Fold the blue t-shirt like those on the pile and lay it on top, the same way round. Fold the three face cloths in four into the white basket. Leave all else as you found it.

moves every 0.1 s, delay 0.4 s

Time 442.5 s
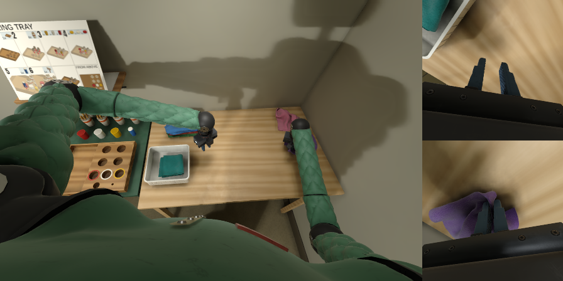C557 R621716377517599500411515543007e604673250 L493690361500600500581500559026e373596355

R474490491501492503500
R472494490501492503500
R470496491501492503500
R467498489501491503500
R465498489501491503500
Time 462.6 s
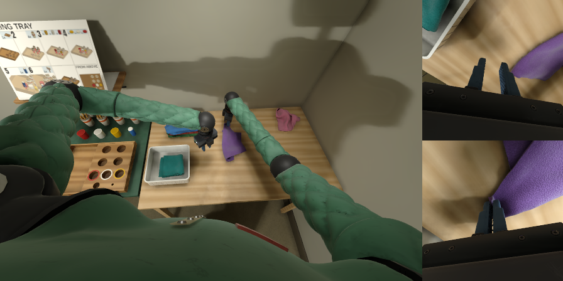C557 R529720425499600493473493404004e573648309 L494689360500600500581500559026e374596354

R501499500495500502522
R502498501497500501500
R503496503
R503493505
R503489507501500500500
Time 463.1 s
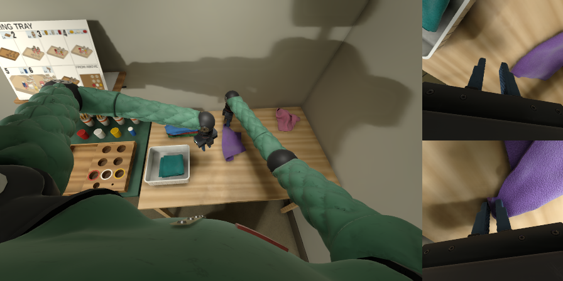C557 R530722425496599484473483405013e569644314 L494690360500600500581500559026e374596354

R502482505503501499500
R504475501505503499500
R511473491506507500500
R519474481505511501500 L501498500
R523478474504513502500 L502498508
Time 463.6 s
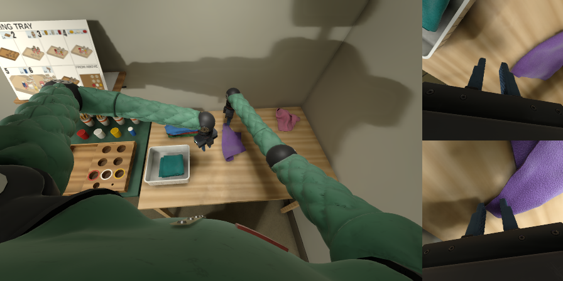C557 R531718429496599485473485405026e569641316 L494690360500600500581500559026e374596354

R521484473504513502500 L503499519500501500500
R518492471503514502500 L504501531499502500500
R515497471501515502500 L506502538499502501500e516495512
R515500468500516501500 L509503544499503501500e522497514
R515500467500515501503 L512504545499503500503e524500513
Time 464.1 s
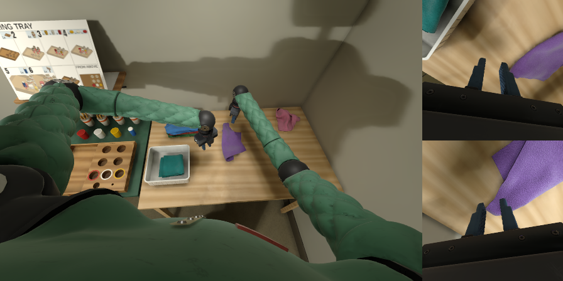C557 R539706420493600496455493411026e583653301 L494689365500600500581500559026e375595355

R515501466501515501500 L515505542499503500500e527502513
R513501464501515501500 L516505540499503500500e531503514
R513502461500516502500 L519506538499503501500
R511503461500515502500 L520507536
R510505464501514501500 L523510534500502501500
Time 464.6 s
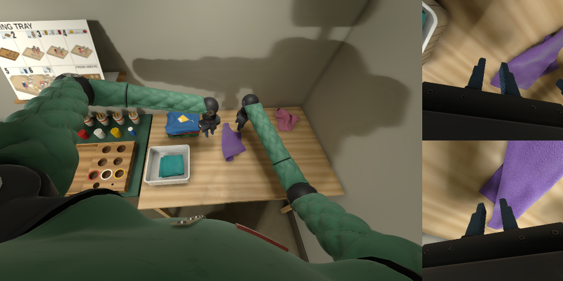C557 R547706403490600500431493428029e590665281 L499692388499600497584502554028e384593361

R507505467501513501500 L525513533500502502500
R505504473500510501500 L529516531501502503500
R504503481500506500500 L531518529501502503500
R502502489500503500500 L533518526501502502500e556512507
L529516520
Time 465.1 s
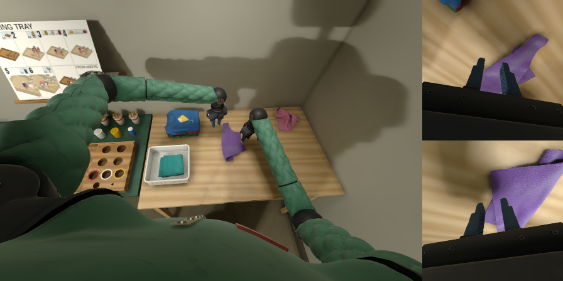C557 R552708383488599505414492450029e591674259 L511698409497600495586505550029e403597368

R500499498 L524513515501501501500
L516509509501501502500
L509503504
hold
hold
